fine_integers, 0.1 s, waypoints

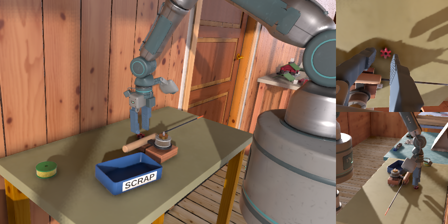R 617 -72 45, -1 -13 -99, -9 -99 13, 40. Camera 2 755 466, 50 -80 -32, -82 -56 11
61715,-7166,4474,30047,-1320,-130,4033

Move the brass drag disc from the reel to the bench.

58621,-5986,10911,29984,-1289,-217,4033
